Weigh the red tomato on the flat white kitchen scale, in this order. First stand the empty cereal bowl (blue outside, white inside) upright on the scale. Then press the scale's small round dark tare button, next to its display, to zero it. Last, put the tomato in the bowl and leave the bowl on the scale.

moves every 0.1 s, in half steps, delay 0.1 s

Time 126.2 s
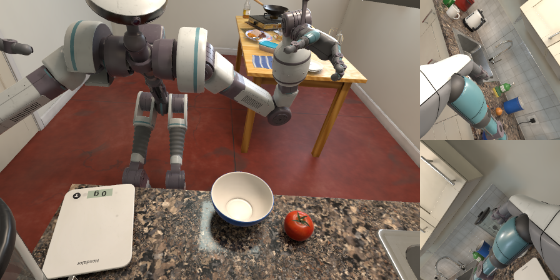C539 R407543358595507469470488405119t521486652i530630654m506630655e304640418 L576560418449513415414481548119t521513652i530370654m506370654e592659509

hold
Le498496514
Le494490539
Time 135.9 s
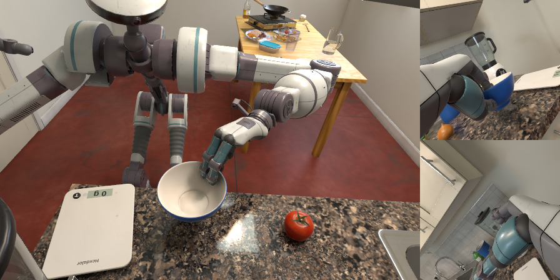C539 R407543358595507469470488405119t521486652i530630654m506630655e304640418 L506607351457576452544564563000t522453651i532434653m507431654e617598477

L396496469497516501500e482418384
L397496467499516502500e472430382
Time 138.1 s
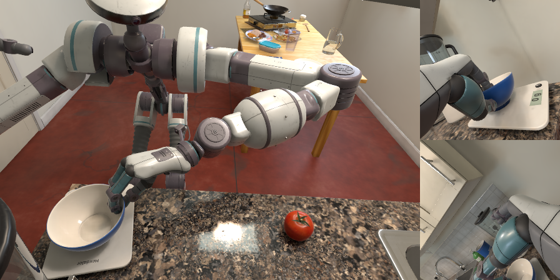C539 R407543358595507469470488405119t521486652i530630654m506630655e304640418 L458616336447576462557565550000t522453651i532434653m506431654e602582424

L497510501
L500512500
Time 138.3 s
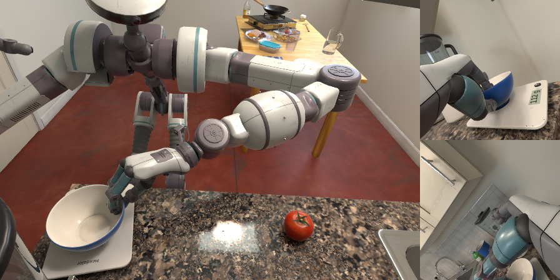C539 R407543358595507469470488405119t521486652i530630654m506630655e304640418 L457616337446576462557565550000t522453651i532434653m506432654e602583424

L500512500
L500498500
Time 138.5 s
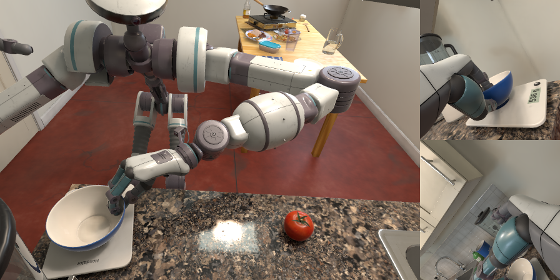C539 R407543358595507469470488405119t521486652i530630654m506630655e304640418 L457617337446575462557566550000t523452651i532434653m506432654e602584424

hold
hold
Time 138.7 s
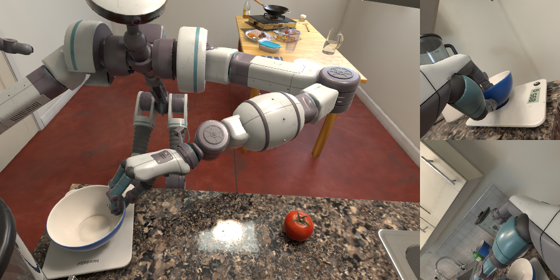C539 R407542358595507469470488405119t521486652i530630654m506630655e304640418 L457617337446575462556566550000t523453651i532434653m506432653e602585424

hold
hold
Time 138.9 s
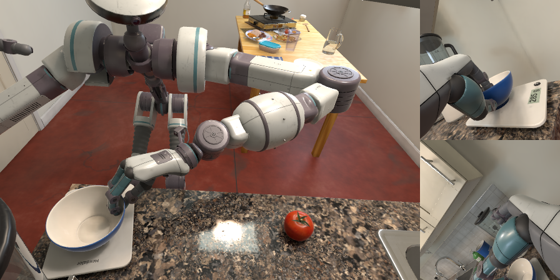C539 R407543357595507469470488405119t521486652i530630654m506630655e304640418 L457617336446575462557566550000t523453651i532434653m506432653e602584424

hold
L500502500t504478492i497516493m500509495
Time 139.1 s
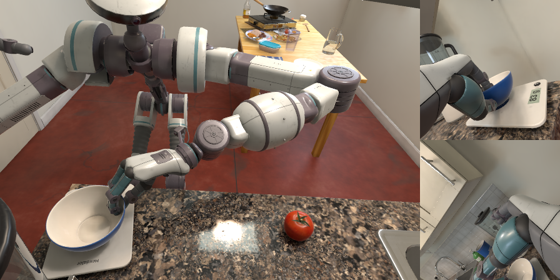C539 R407543358595507469470488405119t521486652i530630654m506630655e304640418 L457617337446575462557566550000t523453651i532434653m506432653e602584424

Lt501492497i499506497m500504498
L500500500t500501500i501500500m500499500
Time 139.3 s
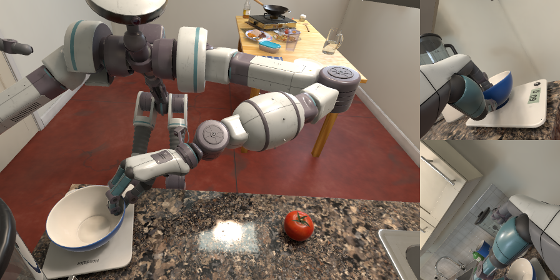C539 R407543358595507469470488405119t521486652i530630654m506630655e304640418 L457617337446575462557566550000t522453652i531433653m506432653e602584424

Li501499500
Lm500499500
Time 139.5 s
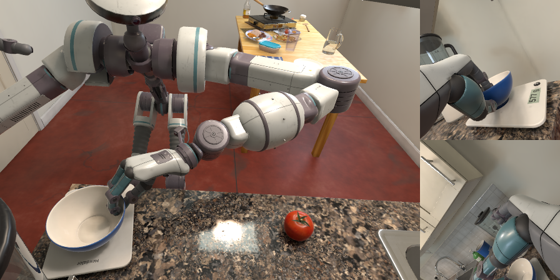C539 R407543358595507469470488405119t521486652i530630654m506630655e304640418 L457617337446575462557566550003t522454652i532432654m506431654e602584424

Lt500500499i500499500m500499500
Lt500502500i501498500m500498500
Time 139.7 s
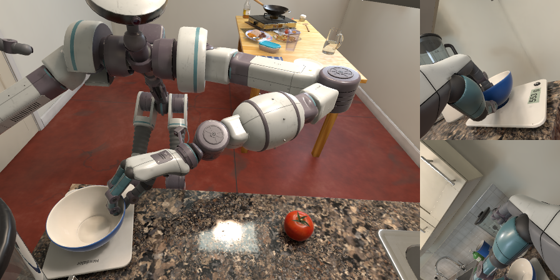C539 R407543358595507469470488405119t521486652i530630654m506630655e304640418 L457617337446575462557566550004t522455652i532431654m506430654e602584424

Lm500498500
hold
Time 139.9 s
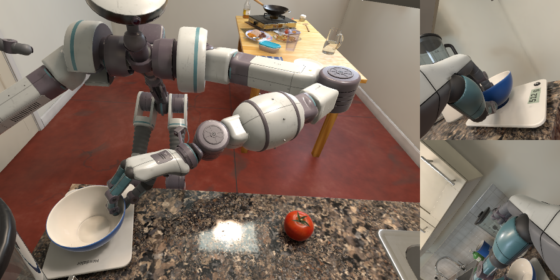C539 R407543358595507469470488405119t521486652i530630654m506630655e304640418 L457617337446575462557566550006t522456652i532430654m506429654e602584424

Li500498500m500498500
Li498497500m500498500
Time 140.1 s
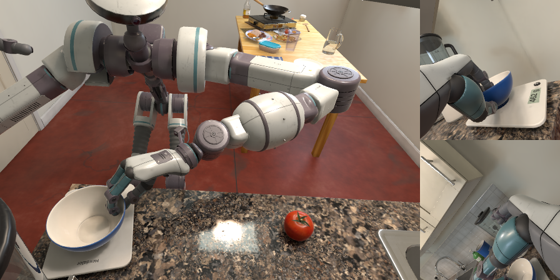C539 R407543358595507469470488405119t521486652i530630654m506630655e304640418 L457617337446575462557566550007t522457652i533430654m506428654e602584424

Lt499502501i498496501m500498500
Li498497501
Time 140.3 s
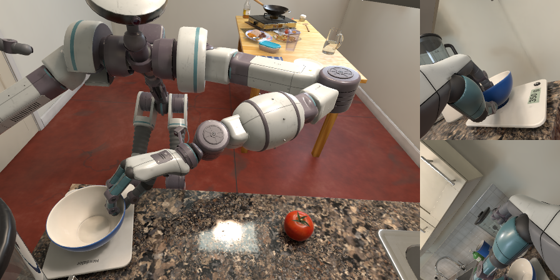C539 R407543358595507469470488405119t521486652i530630654m506630655e304640418 L457617337446575462557566550009t522457652i532428654m506426654e602584424

Lm500499500
L504490502t500505500i499495500m500495500
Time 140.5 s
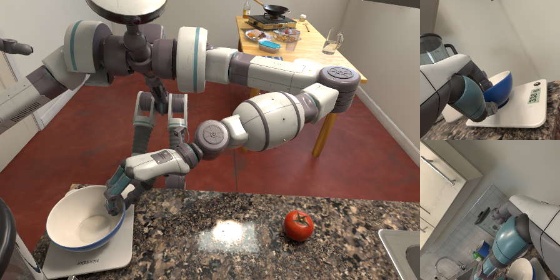C539 R407543358595507469470488405119t521486652i530630654m506630655e304640418 L457617337446575462557566550012t522459653i531426655m506426654e602584424

L511468509t500506501i500494500m500494501
L522448520501500498500i500495500
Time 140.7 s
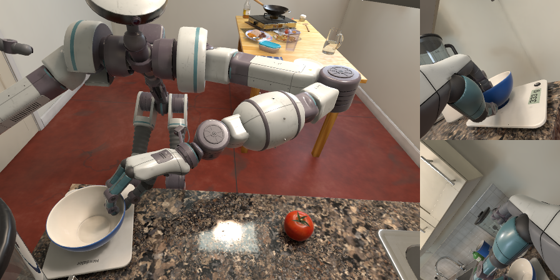C539 R407543357595507469470488405119t521486652i530630654m506630655e304640418 L458616337446575462556566550017t521461653i530423654m506423654e602584424

L534442532503502499500e517448551
L519448536504502500500e514450543
